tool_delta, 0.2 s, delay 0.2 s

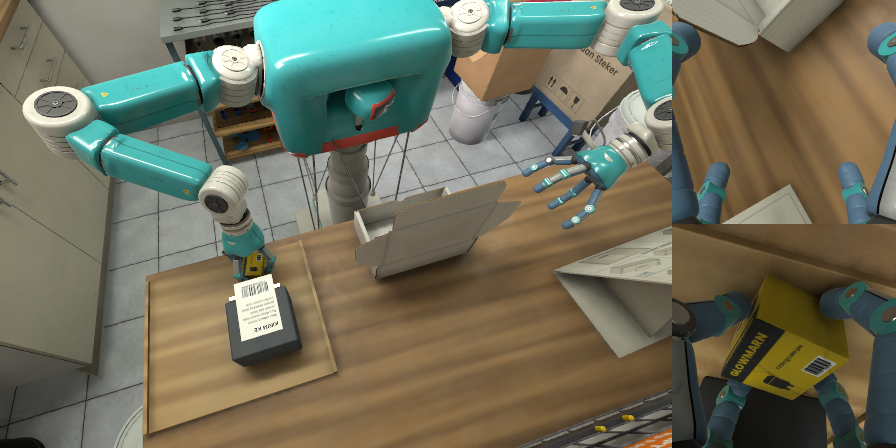R -206 657 302, 3 97 -23, 97 -8 -24, 52, tips 0 -34 123, 36 0 123, 0 31 123, -35 0 124. L 403 538 388, -71 67 -20, -29 -2 96, 117, tips 0 65 123, 65 0 123, 0 -65 123, -65 0 123. Base. Camera 1488, -3 85 53, 100 4 0

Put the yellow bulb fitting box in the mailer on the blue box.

R500500500500500500482t500507498i490500498m500489496r511500497 L500500500500500500501t500500500i500500500m500499500r500500500 B500500500
